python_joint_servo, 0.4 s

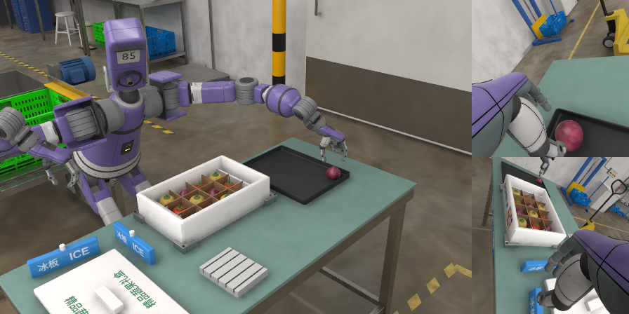R joints 146 99 -77 109 121 -92 -32, 359 -391 233, 0 1 -100, 62 78 0, 32, tips 15 23 124, 21 70 126, 4 70 126, -13 70 122. L joints 127 52 -94 57 62 -64 61, 687 484 84, 7 -3 -100, -68 -73 -3, 35, tips 15 -12 124, 15 -82 125, 6 -43 74, -10 -40 66. Torso joints 302. Base. Camera 1586 -831 905, -66 60 -46, 69 72 -4
right.servo_j([2.545, 1.726, -1.348, 1.901, 2.119, -1.614, -0.557])
right.gripper.move(0.032)
right.move_thumb(0.015, 0.023, 0.124)
right.move_index(0.021, 0.070, 0.126)
right.move_middle(0.004, 0.070, 0.126)
right.move_ring(-0.013, 0.070, 0.122)
left.servo_j([2.220, 0.907, -1.641, 1.001, 1.080, -1.124, 1.062])
left.gripper.move(0.035)
left.move_thumb(0.015, -0.012, 0.124)
left.move_index(0.015, -0.082, 0.125)
left.move_middle(0.006, -0.043, 0.074)
left.move_ring(-0.010, -0.040, 0.066)
torso.move(0.302)
base.move(0.000, 0.000, 0.000)

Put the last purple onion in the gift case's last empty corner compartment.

left.servo_j([2.217, 0.792, -1.650, 0.899, 0.985, -1.292, 1.351])
left.gripper.move(0.036)
